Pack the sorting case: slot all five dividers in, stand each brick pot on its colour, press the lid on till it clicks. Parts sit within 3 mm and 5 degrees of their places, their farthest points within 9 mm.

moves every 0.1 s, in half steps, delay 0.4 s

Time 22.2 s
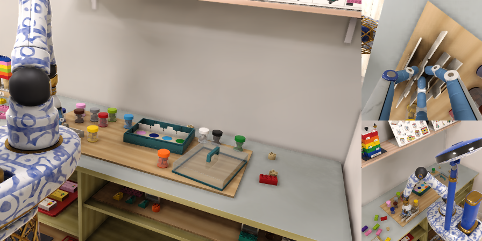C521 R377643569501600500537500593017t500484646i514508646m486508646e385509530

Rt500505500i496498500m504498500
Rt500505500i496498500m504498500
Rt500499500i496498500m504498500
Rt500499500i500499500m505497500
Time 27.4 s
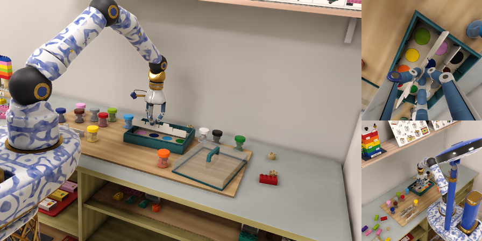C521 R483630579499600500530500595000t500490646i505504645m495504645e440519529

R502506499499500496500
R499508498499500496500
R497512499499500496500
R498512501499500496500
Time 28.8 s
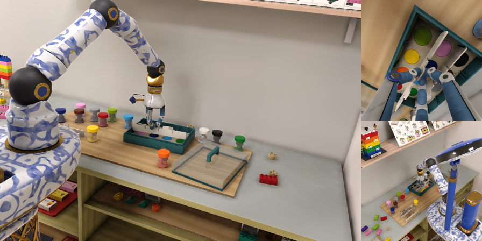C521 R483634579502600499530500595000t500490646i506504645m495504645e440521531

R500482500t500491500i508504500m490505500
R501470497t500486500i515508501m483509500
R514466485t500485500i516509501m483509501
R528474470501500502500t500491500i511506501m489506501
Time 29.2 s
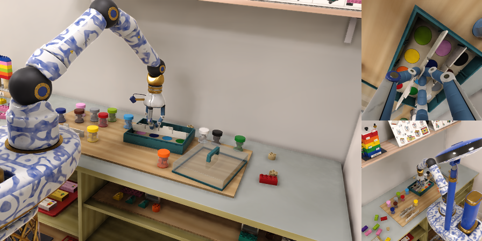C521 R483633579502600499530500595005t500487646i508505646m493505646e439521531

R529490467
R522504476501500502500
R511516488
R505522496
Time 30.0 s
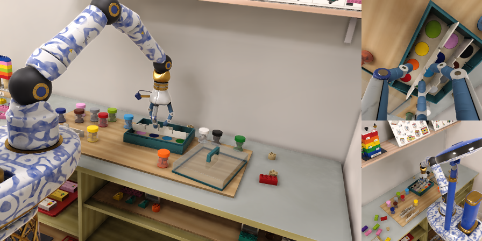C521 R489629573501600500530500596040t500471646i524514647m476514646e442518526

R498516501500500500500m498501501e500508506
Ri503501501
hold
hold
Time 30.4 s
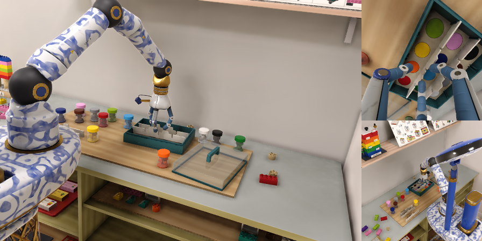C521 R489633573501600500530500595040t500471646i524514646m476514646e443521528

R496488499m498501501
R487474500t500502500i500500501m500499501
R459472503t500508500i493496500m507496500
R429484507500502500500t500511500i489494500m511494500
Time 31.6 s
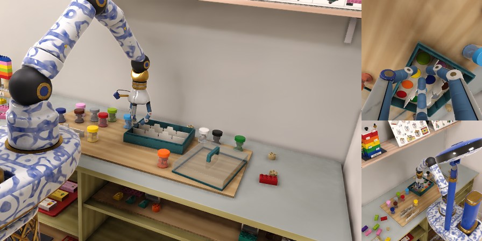C521 R462630575501600500531500595019t500482646i515509645m485509645e426510528

R396500509499502503500t500501500i500500501m501500500
R396498509t500505498i494497497m506497497
R396500509500504500500t500494504i507505505m492505505
R396500509i506504503
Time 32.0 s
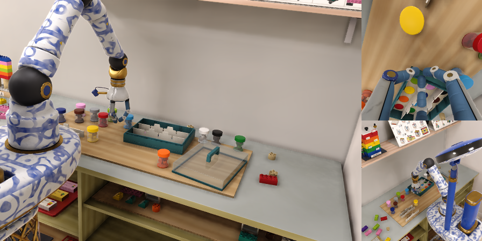C521 R440630577501600500533499595011t500485645i511506644m489506645e414506528

R396500509
R396500511501502502500
R404506511
R416514509
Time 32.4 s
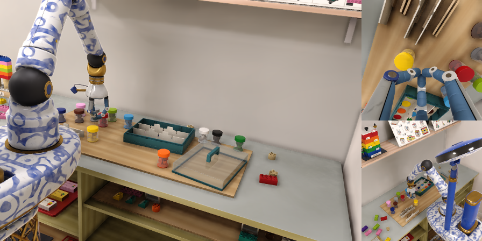C521 R417630579501600500535500594006t500487645i509505644m491505644e403505528

R446524503
R475528502
R492520501
hold
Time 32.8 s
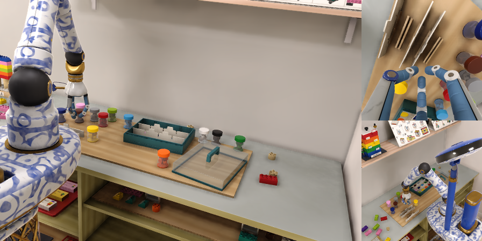C521 R396631581500600500536499593016t500484647i514508646m486508647e393506529

hold
R502498499500502500500
hold
hold
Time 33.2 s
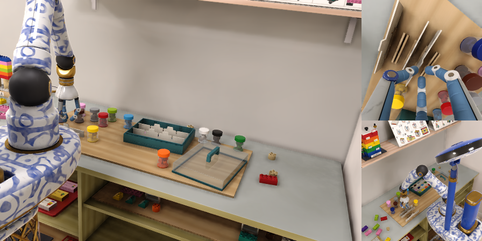C521 R391635582500600500536500593017t500484647i514508646m486508647e391509531

R497514499
R495528497
R497536499
R499530498t500504500i498499500m503499500
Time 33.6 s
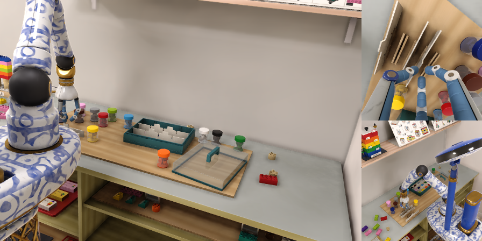C521 R391635582500600500537500593017t500484647i514508646m486508647e391509531

R500518500t500506500i496498500m505497500
R500506500
Rt500506500i496498500m505497500
Rt500502499i496497500m505497499
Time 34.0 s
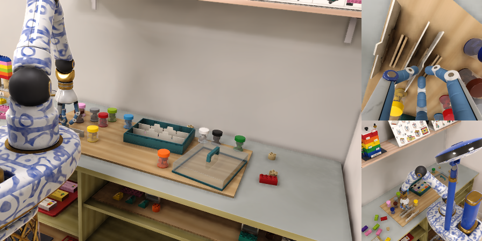C521 R390641582500600500536500593016t500484647i514508646m486508647e390512535

Rt500501499i496497500m505497499
Rt500503499i499499500m502498499
Rt500511495i492495494m509494494
Rt500518491i484490488m517489488
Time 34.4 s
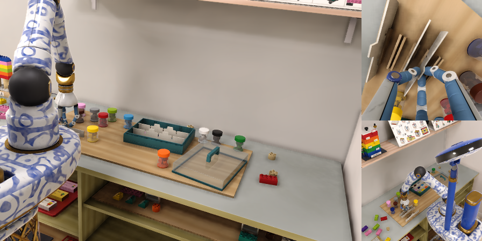C521 R390642581500600500536500593007t500489648i510506647m491506647e390513535

Rt500522487i479486483m522485482
hold
R500492500i481487485m520485484
R500482500t500520488m519485484
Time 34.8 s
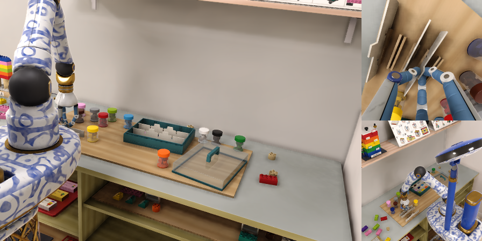C521 R390642581500600500536500593002t500490647i507505646m494505646e390513535

R500458500
R503434501
R513418502500492500500i480487485m521486483
R530416503500482500500
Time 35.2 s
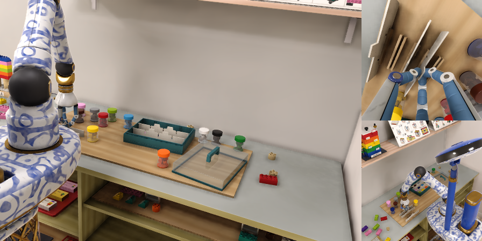C521 R390641581500600500536500593000t500491647i506505645m495505646e390512534

R565444506498466501500
R595478508498448501500
R611498510498440501500
R614502509499438503500e563510511
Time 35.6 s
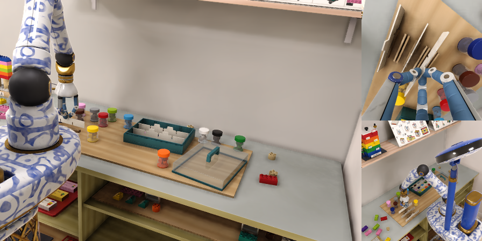C521 R392627582500600501533499594000t500492647i506505645m495505646e393504525

R614500509499438503500e563514511
R613500509498438501500e566516510
R613500509500438500500e570518507
R613500509501438502500e569522505
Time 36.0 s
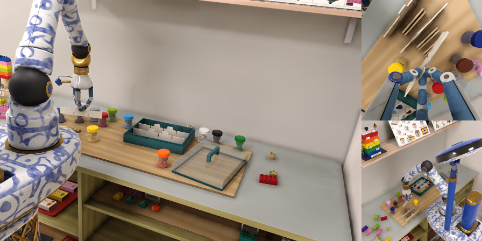C521 R412622583499600500497500600000t500492647i506505645m495505646e406504526

R614500509501438502500
R613500511500436500500
R613500511500438500500
R613500509500438500500
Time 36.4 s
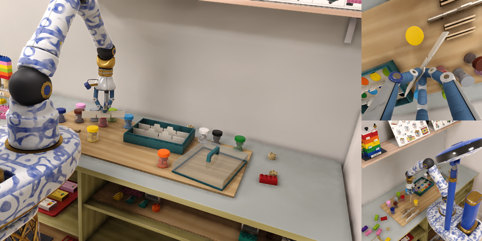C521 R436622585498600498453501588000t500492647i506505645m495505646e421508527

R608502509500440500500
R595504508500448500500
R563518505500466500500
R528528503500484500500
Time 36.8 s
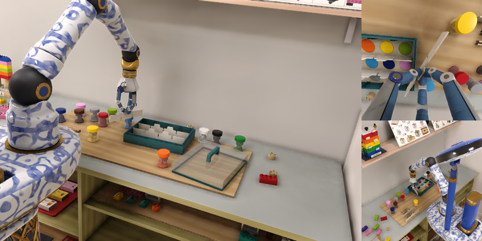C521 R460622587498600497419501559000t500492647i506505645m495505646e436515528

R507522502502494499500
hold
hold
hold
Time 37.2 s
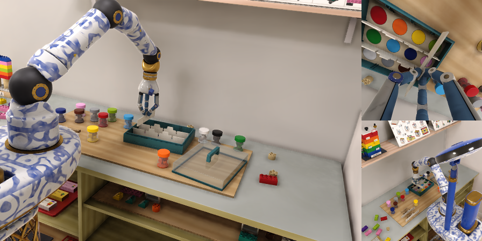C521 R477625588499600495405500531000t500492647i506505645m495505646e445523529

R498508501499502496500
R497516499497502492500
R497516499
R498508501
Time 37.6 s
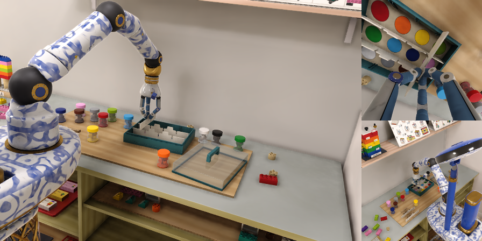C521 R477627588499600496404500530000t500492647i506505645m495505646e445523529

R501506502499500498500
R501508502
R501508502
R501506502502500499500
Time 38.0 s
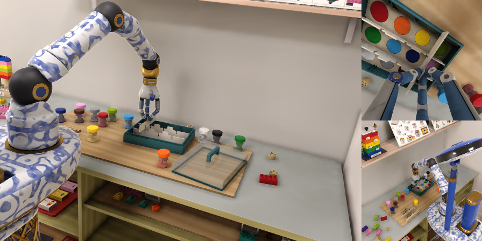C521 R477629588502600495405504530000t500492647i506505645m495505646e444524530

R500506500504500499500
R499506498506500498500
R499508498506500498500
R499512496504500501500
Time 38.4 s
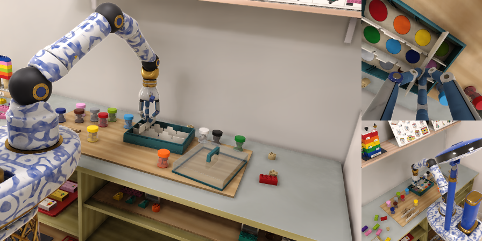C521 R477631589503600495405505530000t500492647i506505645m495505646e444525531

hold
hold
hold
hold
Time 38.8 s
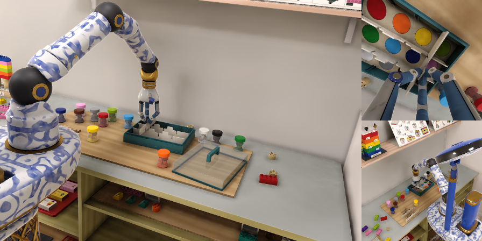C521 R477632588504600498405505531000t500492647i506505645m495505646e444523530

R500512500
R500520500
R500524500
R499522503
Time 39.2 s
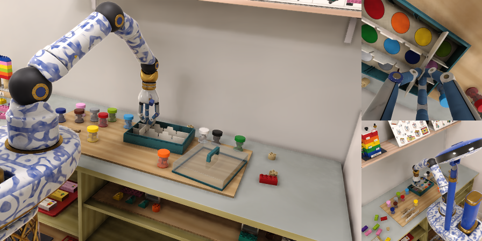C521 R477633588504600499405504531000t500492647i506505645m495505646e444524530

R499526503
R500524500t500515491i485490489m516489488
R500512500t500505498i495497497m506496497
R499502498t500499500i501500500m500501500
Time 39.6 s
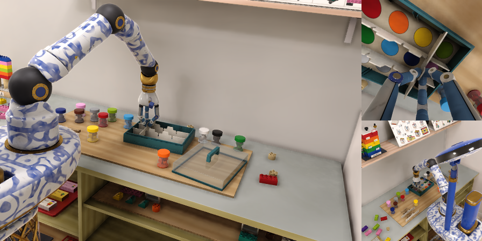C521 R477637588504600499405504531000t500492647i506505645m495505645e445526531

R498500501500500500500t500499500i501501500m499501500
R498500501t500498500i502501500m499501500
R498498501t500498499m498501499
Rt500495499i505502500m495502500
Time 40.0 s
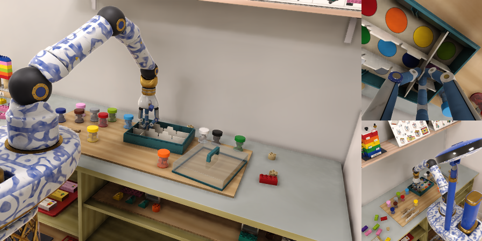C521 R477639588504600499405504531001t500490647i507505645m495505646e445527532

Rt500493499i505502500m493502500
Rt500495500i505502501m493502501
Ri504501501
R499496498
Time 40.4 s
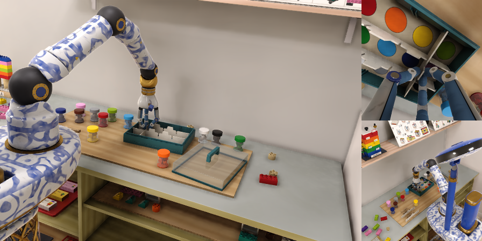C521 R477639588504600499405504531007t500487647i509507645m492507646e445527532

R499480498
R496462499500498500500
R475456496500488500500t500504498i496498498m504497498
R449460492500474500500t500501500i500500501m500499500
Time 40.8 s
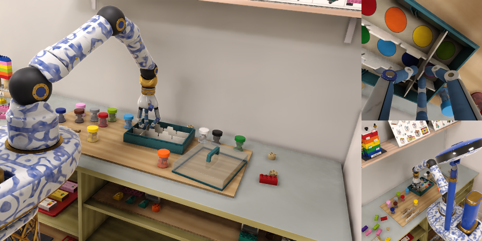C521 R477639588504600499405504531018t500482646i514508646m486509646e445526532

R417476485498460501500t500503499i497498499m503498499
R397490481499450503500t500504498i494497497m506496497
R388498480499446503500t500500501i501501501m499501501
R386498481499446503500
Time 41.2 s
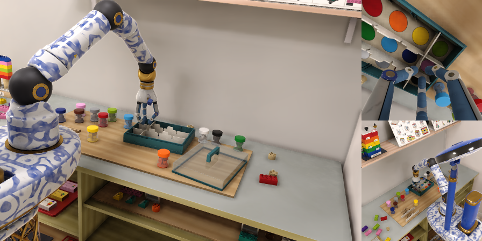C521 R471631587504600500403504522014t500484646i513507645m487507646e442520528

R386498479499446503500t500497502i504502502
R386498481499444503500
R388500480499444503500
R388500480499446503500
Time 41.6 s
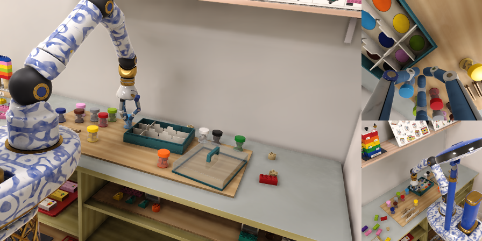C521 R449630584503600500401503485013t500485646i512507646m488507646e434512525

R388500480499446503500
R387498478499446503500
R388498480499446503500
R390500479499446503500e461494509
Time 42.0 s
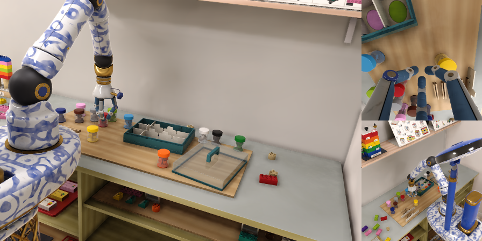C521 R425630580502600501415502447016t500484647i514508646m486508647e426507524

R395506482499450503500
R406512483499456503500
R437522487499470503500
R470530493499484503500
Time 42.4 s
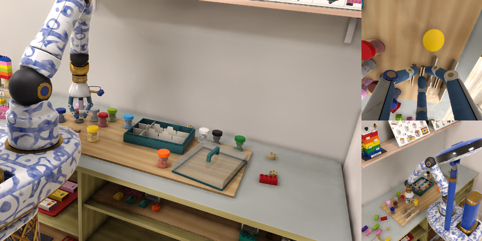C521 R401630575501600501443501418016t500484647i514508646m486508647e418505525

R491522499
R498508501
hold
hold
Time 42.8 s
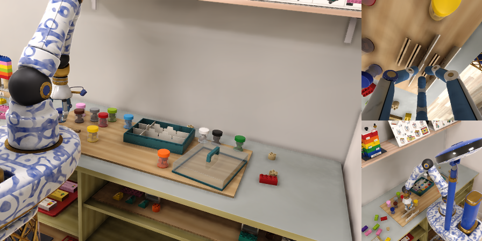C521 R387634573500600500463500407016t500484647i514508646m486508647e413507529

R499516498499500498500
R498530494
R499536496
R501532497t500503500i498499500m503498500
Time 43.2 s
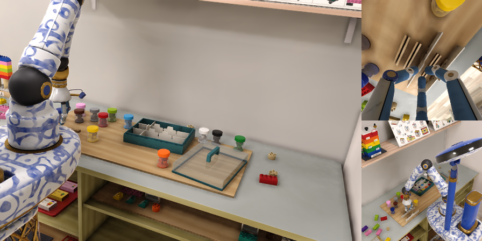C521 R387635573500600500463500407016t500484647i514508646m486508647e413508530

R500520500t500505500i496498500m504497500
Rt500505500m505497500
Rt500505500i496498500m505497500
Rt500505500i496498500m505497500
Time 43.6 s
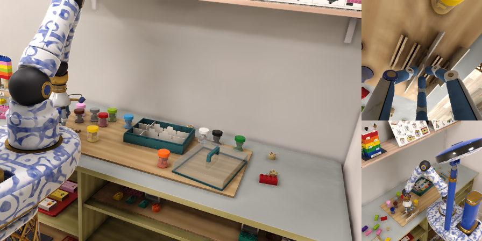C521 R387642572501600499464500407016t500484647i514508646m486508647e411512534

Rt500501499i496497500m501499499
Rt500500499i496497500
Ri495496500
Rt500506498i496497497m506496497
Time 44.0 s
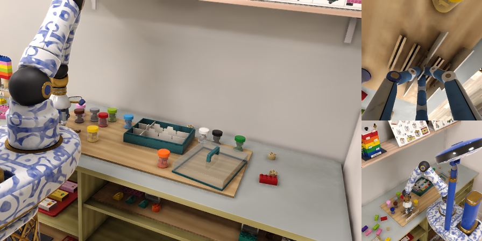C521 R387643572501600500464500407006t500489647i510506647m491505648e411512535

Rt500514494i488492491m515491492
Rt500521489i481488484m523486485
Rt500521488i479487482m522486483
R500498500
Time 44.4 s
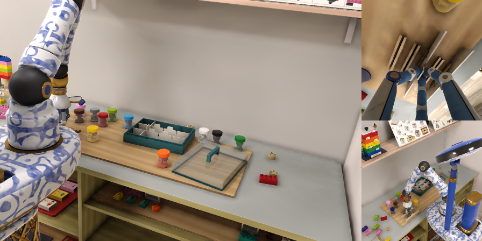C521 R387643572501600500464500407004t500488647i506504648m492505646e411512535

R499492498i478487482m522486482
R499482498m522486483
R500460500
R503438501
